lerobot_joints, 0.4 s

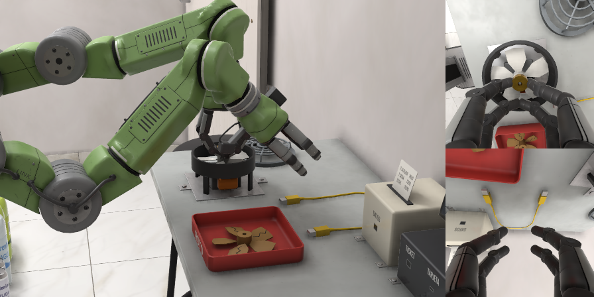R joints -4 18 24 93 37 -112 -53, 686 -152 120, 68 6 -73, -8 100 0, 37, tips 18 -27 147, 18 27 147, -18 27 147, -18 -26 146. L joints -20 26 67 16 126 140 -46, 592 10 81, 0 0 -100, 98 -21 0, 17, tips 18 16 146, 18 -17 146, -18 -5 141, -18 5 141. Torso joints 648. Base. Camera 211 -1291 609, 26 90 -36, 96 -28 0
{"right_j1.pos": -4.3, "right_j2.pos": 18.1, "right_j3.pos": 23.9, "right_j4.pos": 93.4, "right_j5.pos": 36.9, "right_j6.pos": -112.2, "right_j7.pos": -53.4, "right_grip.pos": 30, "right_thumb_x.pos": 18.5, "right_thumb_y.pos": -26.6, "right_thumb_z.pos": 146.6, "right_index_x.pos": 18.4, "right_index_y.pos": 26.6, "right_index_z.pos": 146.6, "right_middle_x.pos": -18.4, "right_middle_y.pos": 26.6, "right_middle_z.pos": 146.7, "right_ring_x.pos": -18.4, "right_ring_y.pos": -26.3, "right_ring_z.pos": 146.2, "left_j1.pos": -20.1, "left_j2.pos": 26.4, "left_j3.pos": 66.9, "left_j4.pos": 15.8, "left_j5.pos": 126.3, "left_j6.pos": 139.8, "left_j7.pos": -45.7, "left_grip.pos": 13, "left_thumb_x.pos": 18.0, "left_thumb_y.pos": 16.4, "left_thumb_z.pos": 145.6, "left_index_x.pos": 18.4, "left_index_y.pos": -16.6, "left_index_z.pos": 145.7, "left_middle_x.pos": -18.4, "left_middle_y.pos": -4.8, "left_middle_z.pos": 141.2, "left_ring_x.pos": -18.4, "left_ring_y.pos": 4.6, "left_ring_z.pos": 141.0, "t1.pos": 647.6, "forward.pos": 0.0, "left.pos": 0.0, "turn_left.pos": 0.0}

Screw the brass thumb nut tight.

{"right_j1.pos": -4.4, "right_j2.pos": 18.2, "right_j3.pos": 24.1, "right_j4.pos": 93.4, "right_j5.pos": 37.1, "right_j6.pos": -112.6, "right_j7.pos": -53.2, "right_grip.pos": 29, "right_thumb_x.pos": 18.5, "right_thumb_y.pos": -27.1, "right_thumb_z.pos": 146.6, "right_index_x.pos": 18.4, "right_index_y.pos": 26.5, "right_index_z.pos": 146.6, "right_middle_x.pos": -18.4, "right_middle_y.pos": 26.5, "right_middle_z.pos": 146.7, "right_ring_x.pos": -18.4, "right_ring_y.pos": -25.6, "right_ring_z.pos": 146.2, "left_j1.pos": -20.0, "left_j2.pos": 23.9, "left_j3.pos": 71.6, "left_j4.pos": 13.7, "left_j5.pos": 126.1, "left_j6.pos": 140.1, "left_j7.pos": -74.4, "left_grip.pos": 2, "left_thumb_x.pos": 18.2, "left_thumb_y.pos": -15.0, "left_thumb_z.pos": 127.7, "left_index_x.pos": 18.4, "left_index_y.pos": 26.7, "left_index_z.pos": 117.6, "left_middle_x.pos": -18.4, "left_middle_y.pos": 23.3, "left_middle_z.pos": 122.0, "left_ring_x.pos": -18.4, "left_ring_y.pos": -24.1, "left_ring_z.pos": 121.5, "t1.pos": 645.0, "forward.pos": -0.1, "left.pos": 0.0, "turn_left.pos": 0.0}
